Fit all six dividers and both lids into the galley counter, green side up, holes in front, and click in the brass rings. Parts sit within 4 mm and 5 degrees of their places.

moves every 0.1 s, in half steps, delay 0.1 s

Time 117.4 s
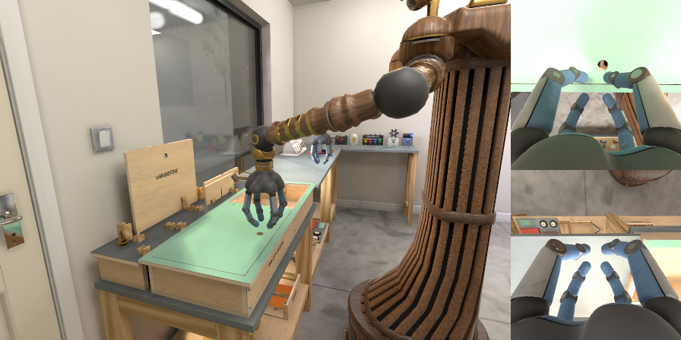C513 R597582673500600500408500460035t500472678i528500678m500528679r472500679e691509714 L503594473499600500460500592047t500533679i534500679m500467679r466500679e577494404

B519546500
B522551501
B523555501
B525558500
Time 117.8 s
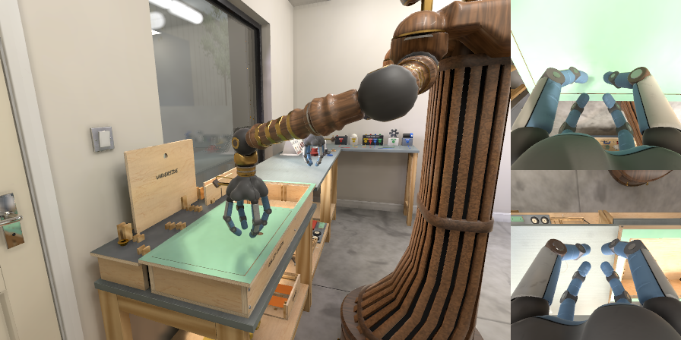C513 R581582657500600500408500460035t500472678i528500678m500528679r472500679e674509697 L488594456500600500460500592047t500533679i534500679m500467679r466500679e560494386

B526561500
B527564500
B527565501
B527564501
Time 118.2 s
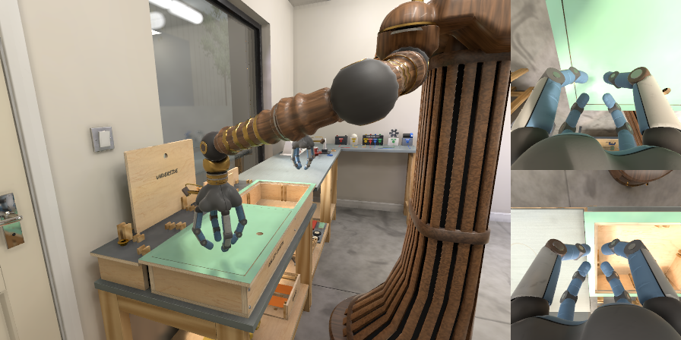C513 R561582635500600500408500460035t500472678i528500678m500528679r472500679e653509675 L467594434500600500460500592047t500533679i534500679m500467679r466500679e540494365

B527563501
B526561500
B525558500
B523554500
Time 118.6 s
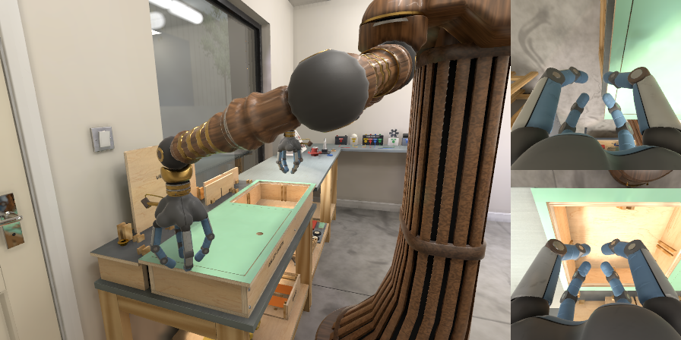C513 R540582614500600500408500460035t500472678i528500678m500528679r472500679e633509654 L446594412500600500460500591047t500533679i534500679m500467679r466500679e520494344

B521549500
B519544500
B516538501
L504496502 B513531501
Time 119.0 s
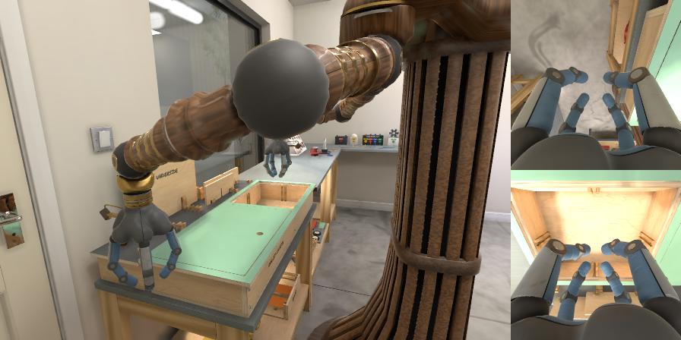C513 R524582597500600500408500460035t500472678i528500678m500528679r472500679e618509639 L430594396500600500460500591047t500533679i534500679m500467679r466500679e505494328

B510523500
B507516500
B503508500
hold
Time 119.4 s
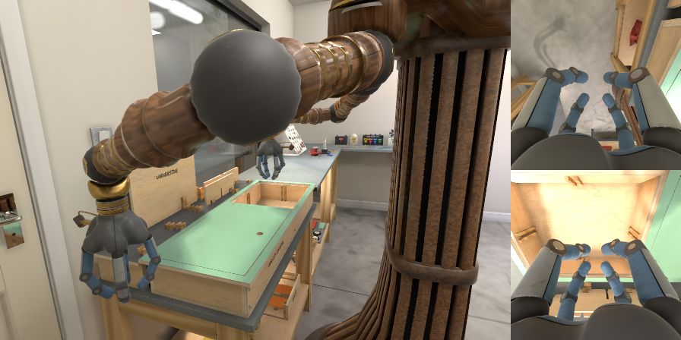C513 R516582590500600500408500460035t500472678i528500678m500528679r472500679e612509633 L424594389500600500459500591047t500533679i534500679m500467679r466500679e499494322

hold
hold
hold
hold
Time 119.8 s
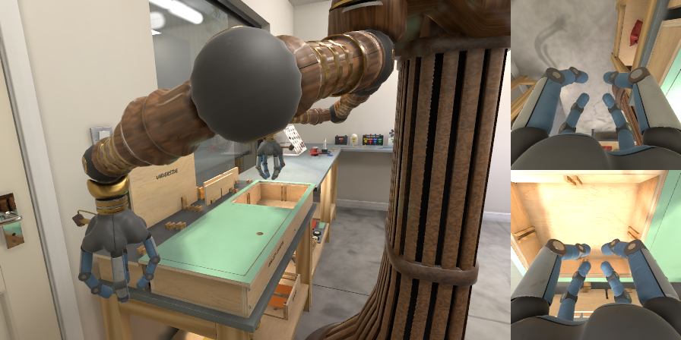C513 R517582590500600500408500460035t500472678i528500678m500528679r472500679e612509633 L424594389500600500459500591047t500533679i534500679m500467679r466500679e499494323

hold
hold
hold
R498498504r501500500
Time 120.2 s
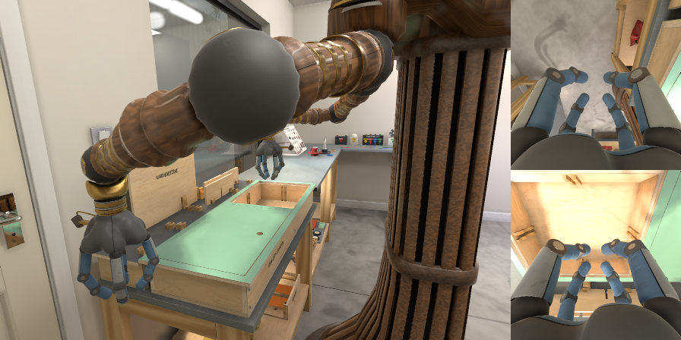C513 R517582590500600500408500460035t500472678i528500678m500528679r472500679e612509633 L424594389500600500459500591047t500533679i534500679m500467679r466500679e499494322

R470498526t500504500i496500500m500496500r504500500
R438496548
R418496561t500503499i495500498m500495498r506500497
R412494567t500514493i479500489m500479489r523500488e428484503
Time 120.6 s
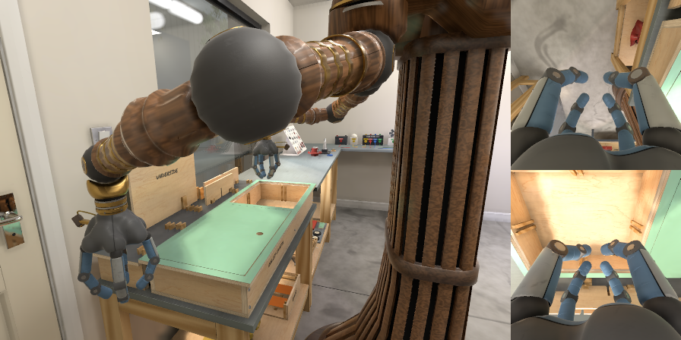C513 R507581597500600500408500460029t500476678i525500679m500525679r475500679e603508633 L424594389500600500459500591047t500533679i534500679m500467679r466500679e499494322

R412492567t500503499i495500498m500495498r506500498e428482501
R414492567t500509495i487500493m500486493r513500493e426484497
R414492567t500492504i510500506m500511506r488501506e422486493
R411492569e420482491
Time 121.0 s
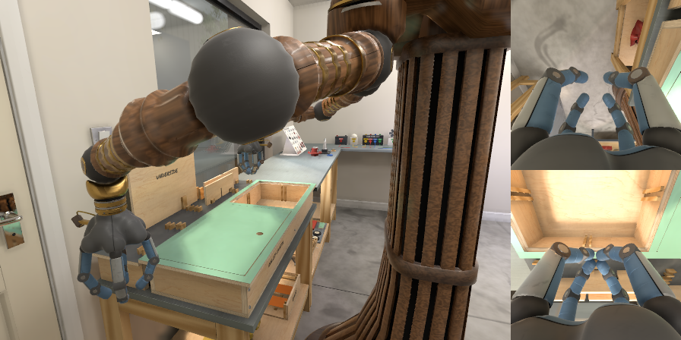C513 R490581610501600499408500460011t500483675i514500673m500514674r487499674e591505633 L424594389500600500459500591047t500533679i534500679m500467679r466500679e499494322

R409492569e418482487
R412494567e414488481
R412494567r498500501e414484477
R416494565
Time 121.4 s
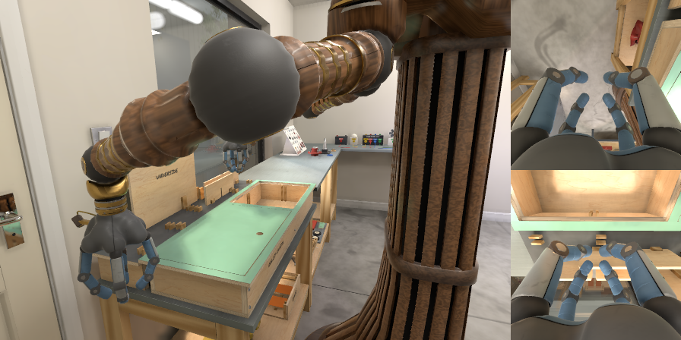C513 R467579626501600499408500460028t500476678i523499678m500523679r477500678e569501629 L424594389500600500459500591047t500533679i534500679m500467679r466500679e500494322

R432500554
R452508538
R476506522
hold
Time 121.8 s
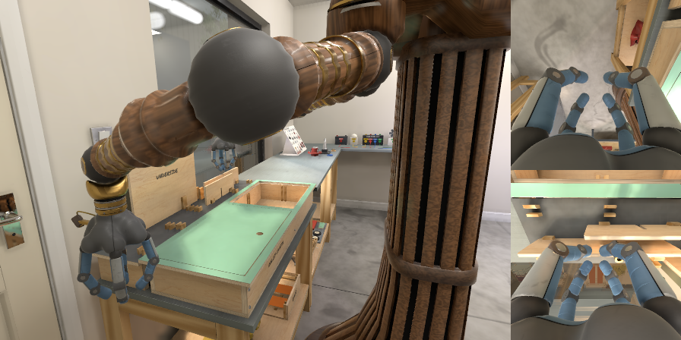C513 R454580636501600499408500460028t500476679i523499678m500524679r477500679e558500625 L424594389500600500459500591047t500533679i534500679m500467679r466500679e500494322

hold
hold
hold
hold
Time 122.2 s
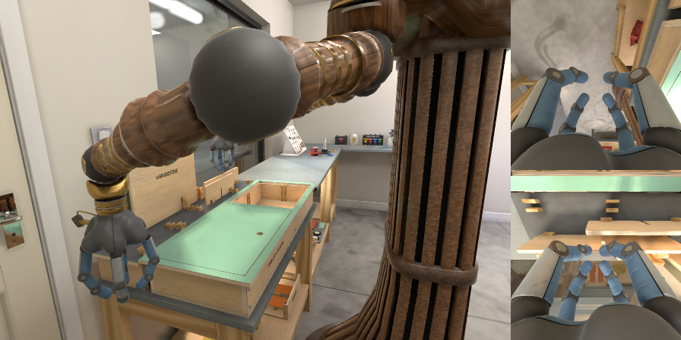C513 R453580637500600500408500460028t500476679i523499678m500524679r476500679e557500624 L424594389500600500459500591047t500533679i534500679m500467679r466500679e500494322

R502500500
hold
R504500502
hold
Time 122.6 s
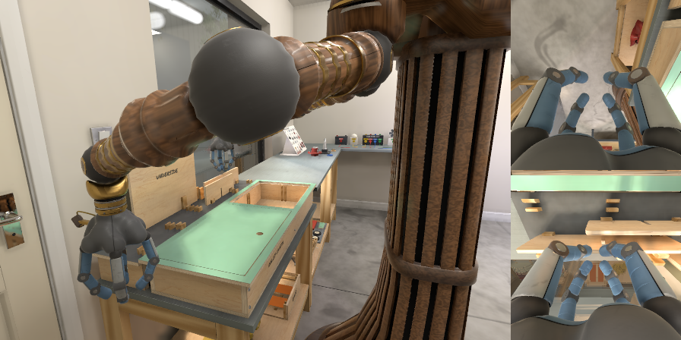C513 R453580637500600500408500460028t500476679i523499678m500524679r476500679e557500624 L424594389500600500459500591047t500533679i534500679m500467679r466500679e500494322

hold
hold
R506518502
R508536504
R508544504e490516492
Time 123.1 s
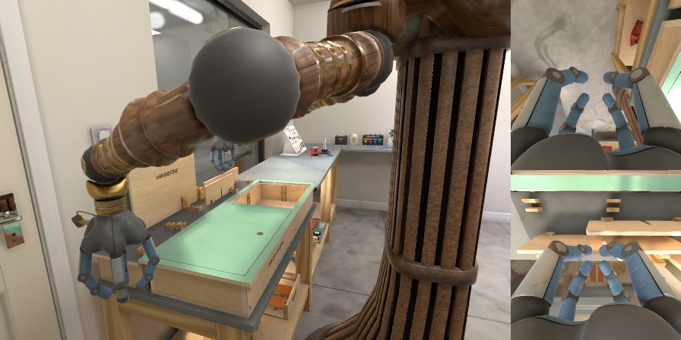C513 R454583637500600500408500460028t500476679i523499678m500524679r476500679e557502624 L424594389500600500459500591047t500533679i534500679m500467679r466500679e500494322

R504536502500502500500
R502520500
hold
hold
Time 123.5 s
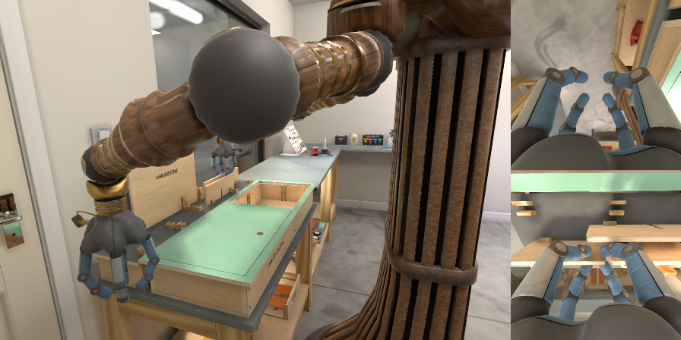C513 R454590638500600500408500461028t500476679i523500678m500524679r476500679e557504623 L424594389500600500459500591047t500533679i534500679m500467679r466500679e500494322

Rt500502500i498500500m500497500r503500500
Rt500504500i496500500m500495500r505500500
Rt500504500
Rt500504500i496500500m500495500r505500500
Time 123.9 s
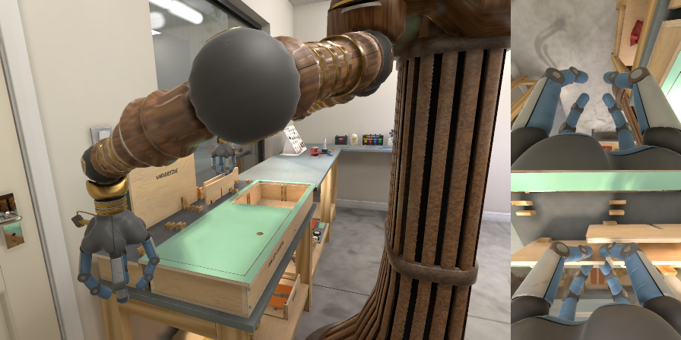C513 R454590638500600500408500461021t500479679i520500679m500520679r480500679e557504623 L424594389500600500459500591047t500533679i534500679m500467679r466500679e500494322

Rt500501500i500501500m500499499r501500499
Rt500508495i487500493m500486492r514500492
Rt500520487i470500480m500470479r530500479
Rt500530478i458500465m500458466r542499466
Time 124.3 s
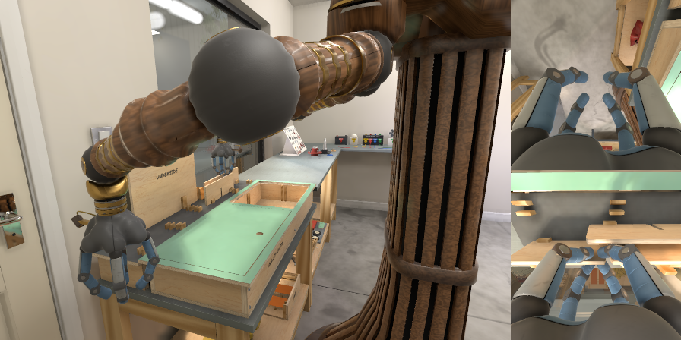C513 R454590638500600500408500461011t500483677i514497676m498514676r486502676e557504623 L424594389500600500459500591047t500533679i534500679m500467679r466500679e500494322

Ri463504469m503462469r538497469
Ri467507473r537495469
Rt500526481
Ri468508474m504462469
Rr537494470
hold
Ri468509474m505462469r537493469
hold
R504496498
Ri468511474r537492469
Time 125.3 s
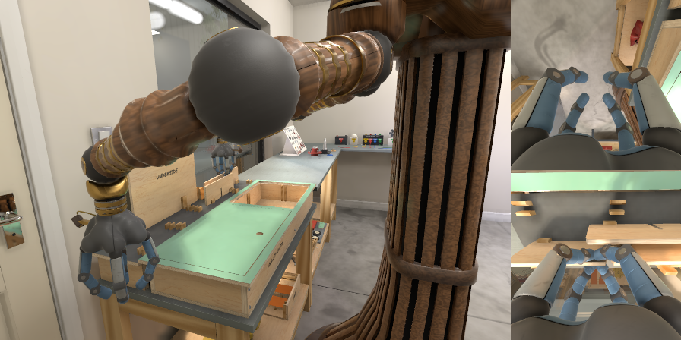C513 R454590638500600500408500461008t500485676i511495674m498513675r487503675e557504623 L424594389500600500459500591047t500533679i534500679m500467679r466500679e500494322

hold
Rt499526480r537491469
hold
R502482500t499527480i468512474m506462469r537490469
R504454500
R504426500
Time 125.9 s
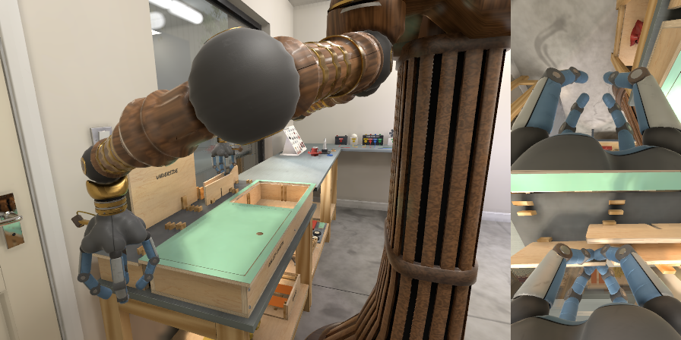C513 R454586638500600500408500461008t500485675i511496674m498513675r487503675e558502624 L424594389500600500459500591047t500533679i534500679m500467679r466500679e500494322

R504406500t499526481i468514474r537488469
R510394496t499526481e502446512
R522390490t499526481i468515474r537487469e514444516
R548416480t499526481e542464522
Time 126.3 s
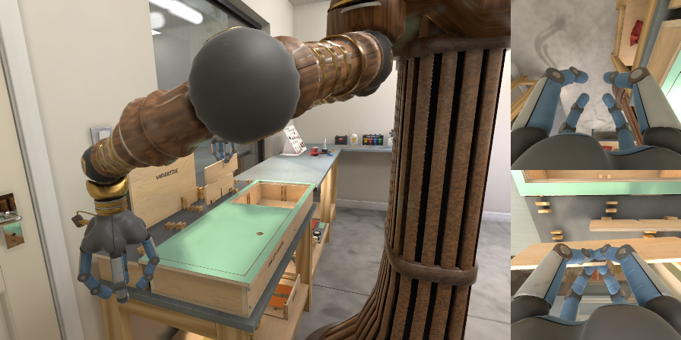C513 R456564637500600501408500461008t500485675i511496674m498513675r487503675e561491628 L424594389500600500459500591047t500533679i534500679m500467679r466500679e500494322

R584466467t499526481i468516474m506462469e576494529
R608508459t499527480r537486468e594522527
R612530455496500500500t499527480m507462468e598534521
R610538455t499527480i468517473r537485468e598534515
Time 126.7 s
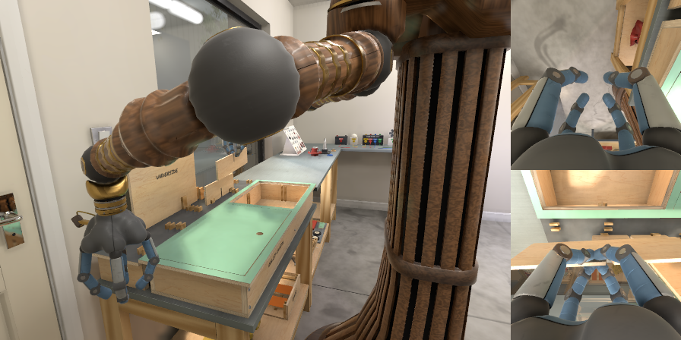C513 R473561630499600501408500461008t500485675i511496674m498513675r487503675e576492633 L424594389500600500459500591047t500533679i534500679m500467679r466500679e500494322

R610542455t498527480e596534509
R610540455t498527480i468518473r537484468e594534503
R610542453t498527480i468519474e592536497
R610540453t498527480e592534493
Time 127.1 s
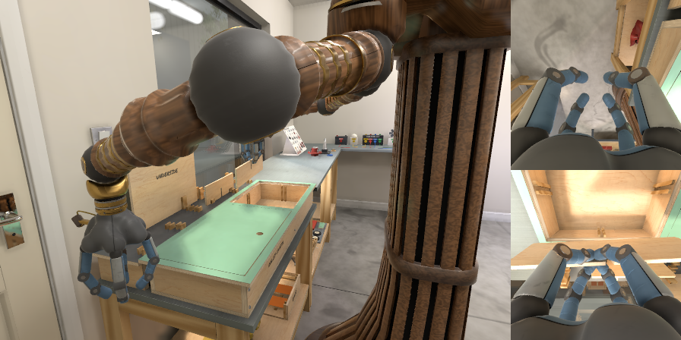C513 R500571619499600500408499461008t500485675i511496674m498513675r487503675e604500636 L424594389500600500459500591047t500533679i534500679m500467679r466500679e500494322

R610540453t498527480i468520474r537483468e594530489
R598540457t498527480e582528485
R576536467t498527480m508462468r537482468e564526484
R550528478496498498500t498527480i468521473e538518488
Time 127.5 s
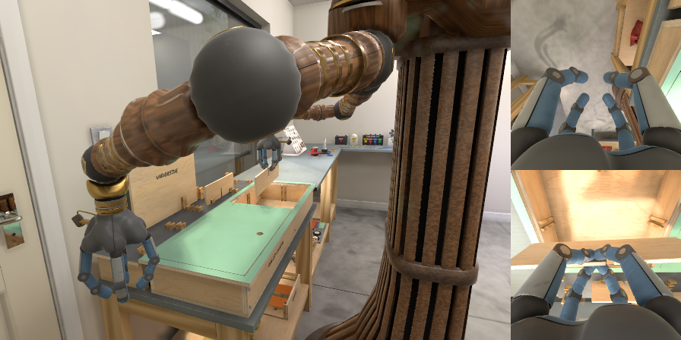C513 R519579611499600500408499461008t500485675i511496674m498513675r487503675e620505633 L424594389500600500459500591047t500533679i534500679m500467679r466500679e499494322

R522512490t498527480
Rt498527480i468522473r537481468
Rt498527480
Rt498527480i468523473r537480468
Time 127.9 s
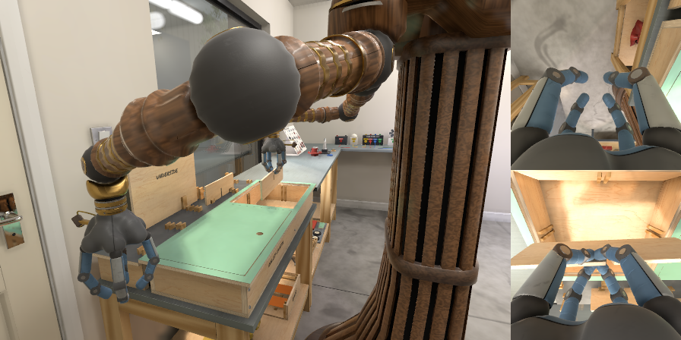C513 R523581609500600499408499460008t500485675i511496674m498513675r487503675e625507632 L424594389500600500459500591047t500533679i534500679m500467679r466500679e499494323

Rt498527480
Rt498527479m509462468
Rt498527479i469524473r537479467
Rt498527479
Rt498527479r537478467
Rt498527479
R502500500t498527480
Rt497527479
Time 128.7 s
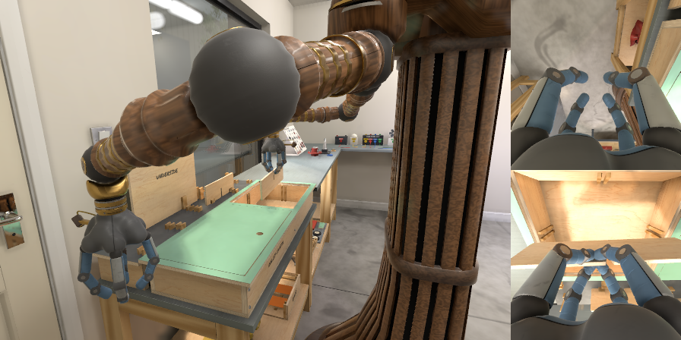C513 R523581609500600499408499460008t500485675i511496674m498513675r487503675e625507632 L424594389500600500459500591047t500533679i534500679m500467679r466500679e499494322

Rt497527479
Rt497527479m510462468
Rt497527479
R502500500500502502500t497527479
R504516502500504502500t497527479
R508534504498506504500t497527479
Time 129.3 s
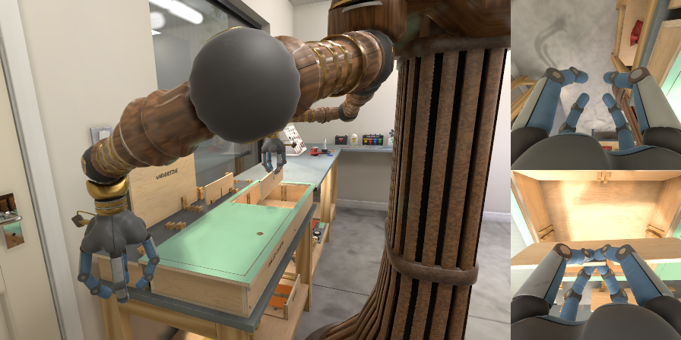C513 R523582610499600499408499461008t500485675i511496674m498513675r487503675e626509631 L424594389500600500459500591047t500533679i534500679m500467679r466500679e499494322

R506538504t497527479
R504532502500502502500t497527479
R502526500t497527479
R502526498t497528479m511462468
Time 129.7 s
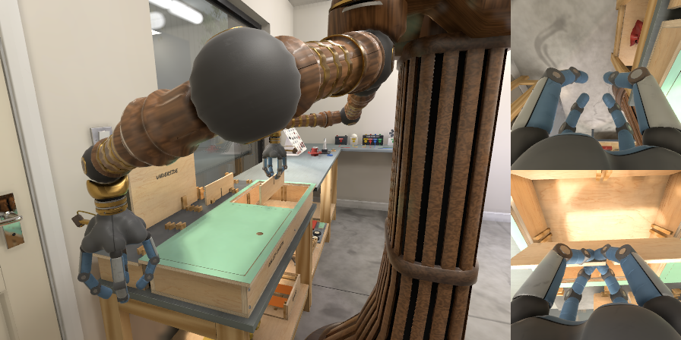C513 R523590610498600498407497463008t500485675i511496674m498513675r487503675e628513629 L424594389500600500459500591047t500533679i534500679m500467679r466500679e499494322

R502526498t497528479
R502524500t497528479
R502514498t497528479
Rt497527479
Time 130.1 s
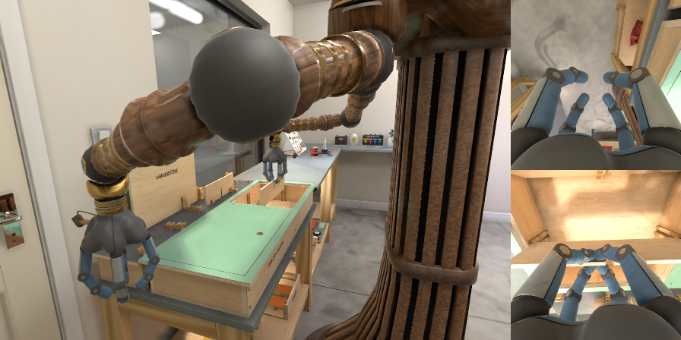C513 R524596610498600498407497463008t500485675i511496674m498513675r487503675e628516628 L424594389500600500459500591047t500533679i534500679m500467679r466500679e499494323

Rt497528479
Rt497528479
Rt497528479
Rt497528479
Rt497528479
Rt496528478i468524472m512462467
R502502500t496528478
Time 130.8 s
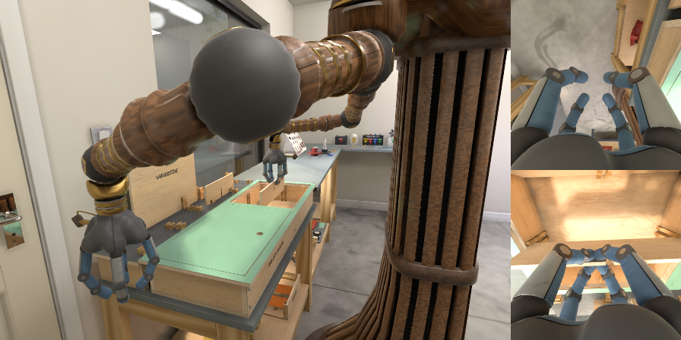C513 R524596610498600498407497463008t500485675i511496674m498513675r487503675e628516628 L424594389500600500459500591047t500533679i534500679m500467679r466500679e499494322

R502516500t496528478
R502532500t496528479e494512496
R502546500t496528479e494518494
R502554500t496528478e496524492
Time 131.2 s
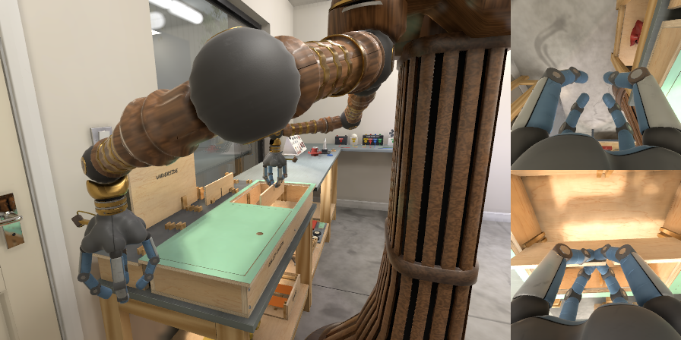C513 R524603610498600498407497463008t500485675i511496674m498513675r487503675e627519627 L424594389500600500459500591047t500533679i534500679m500467679r466500679e499494322

R502552500t496528478e496526490
R502546498t496528478e496522490
R502536500t496528478e496518492
R504528498t497522484i473518479m506468475r531483475e496514494
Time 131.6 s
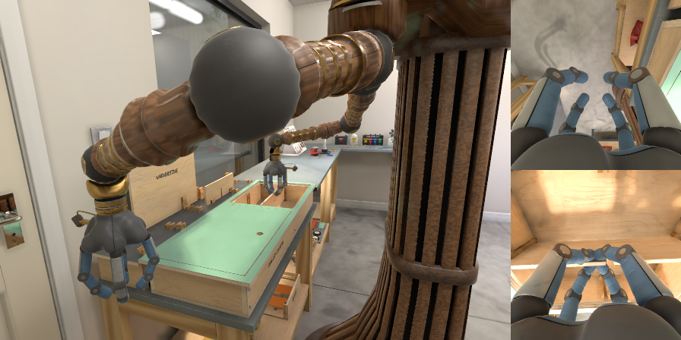C513 R524614610498600498407497463008t500485675i511496674m498513675r487503675e627524625 L424594389500600500459500591047t500533679i534500679m500467679r466500679e499494322

R502514500t499508496i491504495m504489494r511496494e498508498
R502502500t500499500i501500500m501500500r499500500e498502500
Rt500499500m500501500e498502500
Rt500498500i502501500m501501500r499499500
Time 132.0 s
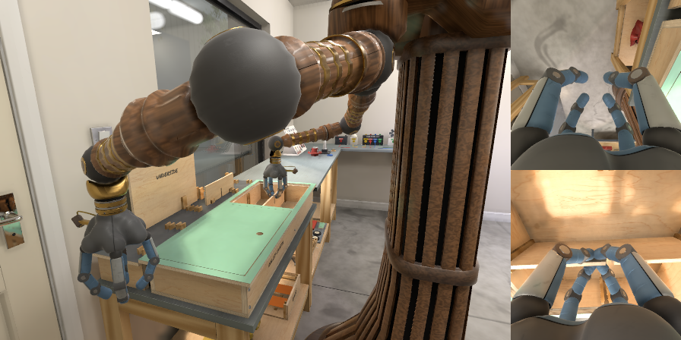C513 R524615610498600498407497463013t500483676i513495675m498515677r485504676e627524625 L424594389500600500459500591047t500533679i534500679m500467679r466500679e499494323

Rt500498499i502501500m501501499r499499499
Rt500494500i508502501m501507500r493498500
Rt500491501i512504502m502510501r489497501
Rt500491502i513504503m502511502r488497502
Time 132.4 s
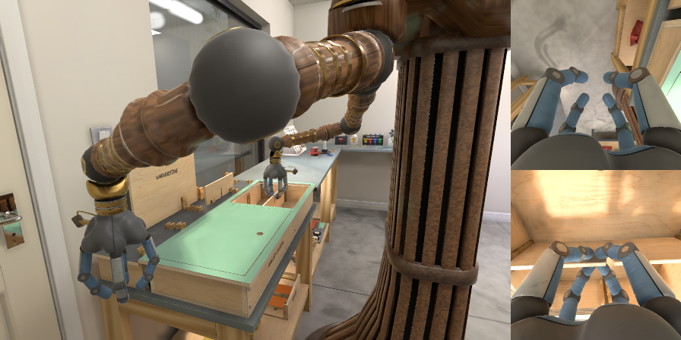C513 R524616610498600498407497463024t500477676i519497675m499521676r479502676e627525625 L424594389500600500459500591047t500533679i534500679m500467679r466500679e499494323

Rt500496502i508503503m501506502r493498502
Rt500499502r497499502
hold
Rm500500501
hold
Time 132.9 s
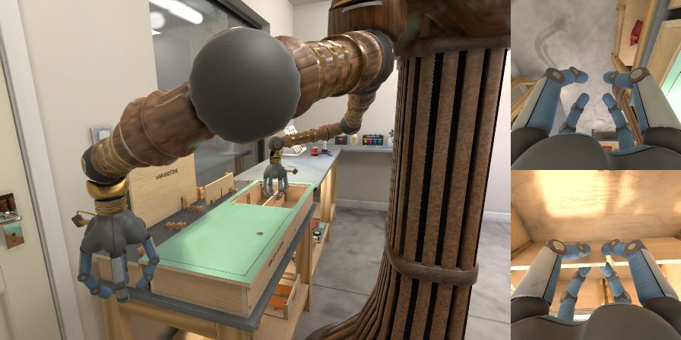C513 R524616610498600498407497463035t500473679i528500678m500527679r472500679e627524625 L424594389500600500459500591047t500533679i534500679m500467679r466500679e499494323

hold
R502462500
R496426500t500503500i498500500m500497500r502500500
R472410502t500504498i495500498m500494497r505500498
R440412502t500516492i478500488m500477487r523500488e436460530
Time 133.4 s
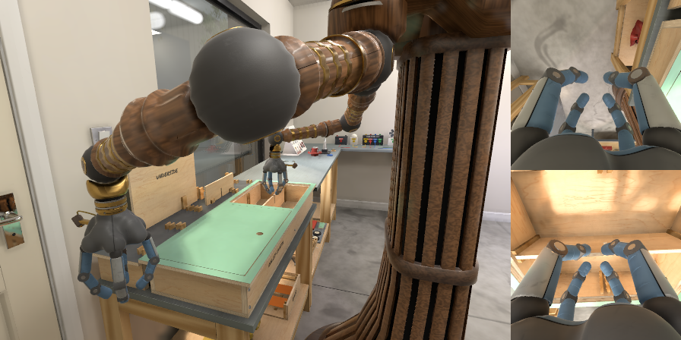C513 R521603611497600499407497463030t500475679i526500678m500525679r474500678e625519628 L424594389500600500459500591047t500533679i534500679m500467679r466500679e499494323

R408430503t500501500i498500500m500499500r502500500
R386452505502498498500t500508496i488500494m500487494r512500494
R378462505t500493504i510500506m500511506r490500506
R380462505t500502499i497500499m500497499r504500499e374476503
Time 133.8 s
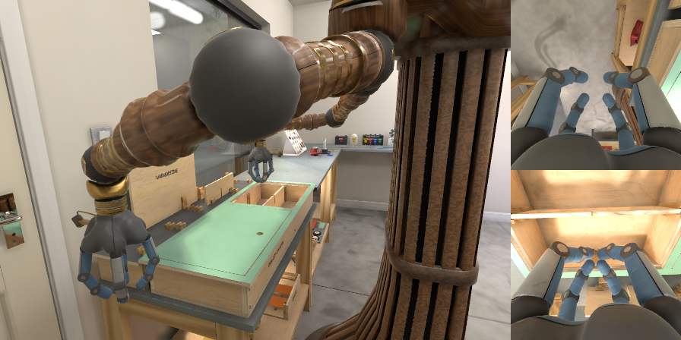C513 R498591611499600499407499462011t500483675i515500673m500513673r485500674e601514632 L424594389500600500459500591047t500533679i534500679m500467679r466500679e499494323

R382462505502498500500t500493504i509500505m500510505r491500505e378472497
R382462505e378472489
R382464505e378472481
R384464507502498502500e384470475
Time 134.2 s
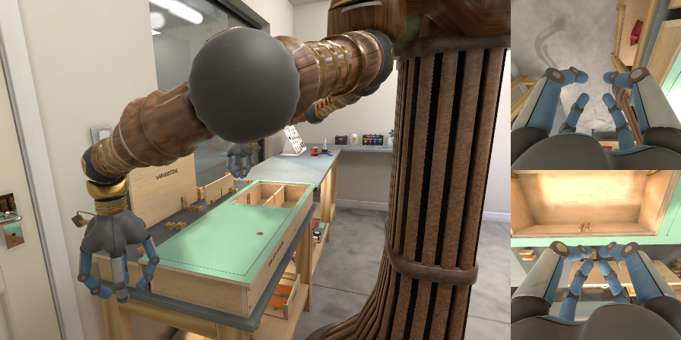C513 R472583612500600499408500462026t500476679i523500678m500522678r477500678e575507629 L424594389500600500459500591047t500533679i534500679m500467679r466500679e499494322

R404478505i501500501e402478473
R430492505502498502500
R466498504
hold
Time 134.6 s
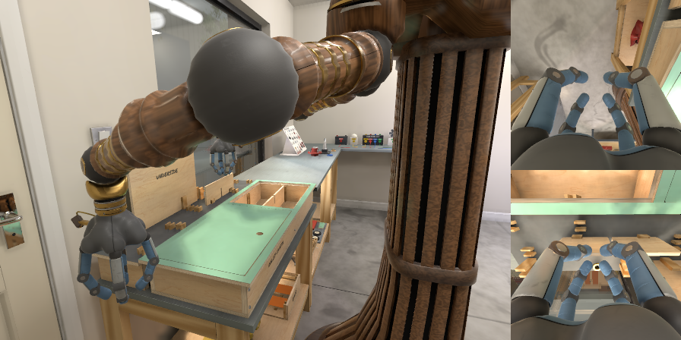C513 R455580613501600500408500460028t500476679i524500679m500523678r477500679e559504625 L424594389500600500459500591047t500533679i534500679m500467679r466500679e500494322

hold
hold
R502500502
hold
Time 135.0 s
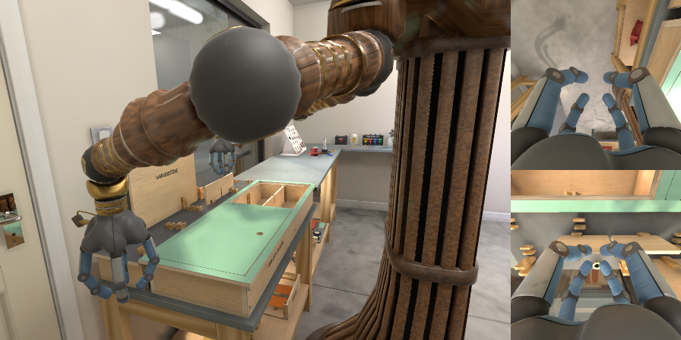C513 R455580613500600500408500460028t500476679i524500679m500523678r477500679e560504625 L424594389500600500459500591047t500533679i534500679m500467679r466500679e500494322

hold
hold
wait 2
R504498502
hold
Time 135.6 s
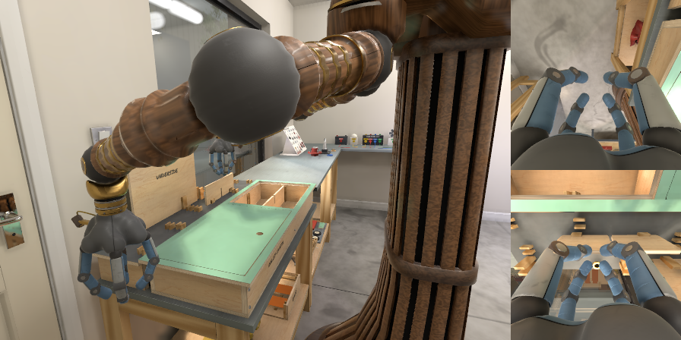C513 R455580613499600500408500460028t500476679i524500679m500523678r477500679e560504625 L424594389500600500459500591047t500533679i534500679m500467679r466500679e500494322

R504498502
hold
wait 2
R504518500
R504538500500500498500
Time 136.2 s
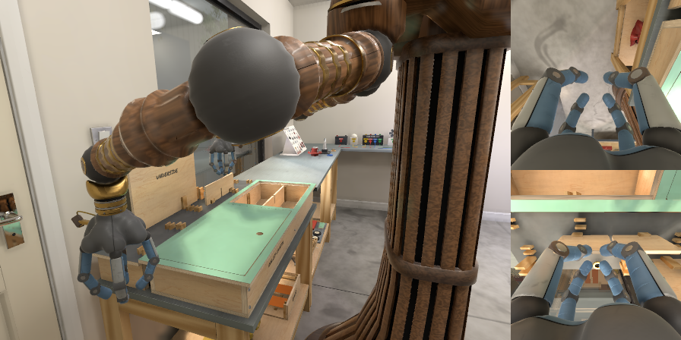C513 R455580613499600500408499460028t500476679i524500679m500523678r477500679e560505625 L424594389500600500459500591047t500533679i534500679m500467679r466500679e500494322

R504544502
R502536502
R504522500
hold
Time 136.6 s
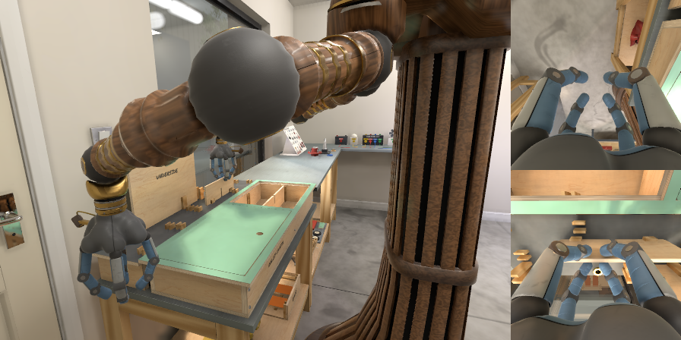C513 R456589613501600500408501460028t500476679i524500679m500523678r477500679e560509623 L424594389500600500459500591047t500533679i534500679m500467679r466500679e500494322

hold
Rt500503500i497500500m500498500r502500500
Rt500505500i495500500m500496500r504500500
Rt500505500i495500500
